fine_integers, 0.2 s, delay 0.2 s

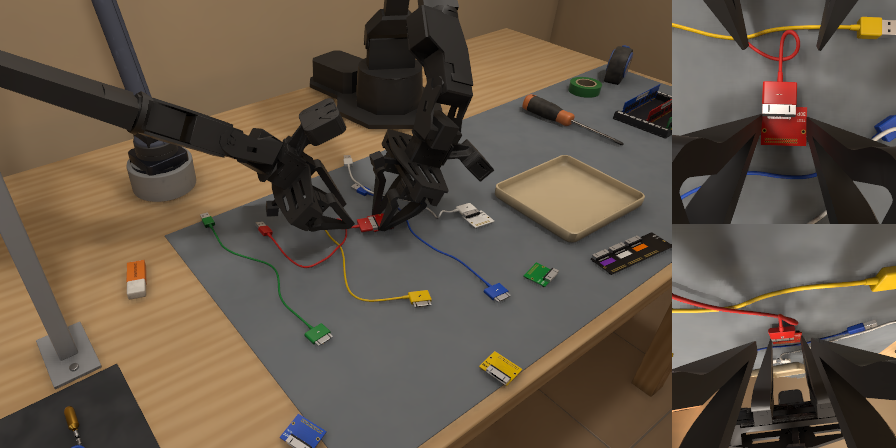R 291 118 38, 33 67 -67, -86 50 7, 43. L 317 172 13, -21 -32 -92, -85 52 1, 34. Camera 740 -326 498, -58 55 -61, 69 72 -1
29095,11773,3842,-11606,20842,6025,4282,31708,17168,1312,13662,-24256,2554,3388

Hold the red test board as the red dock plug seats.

28948,11476,3997,-11622,20858,6019,4270,31612,17253,1361,13673,-24230,2453,2379
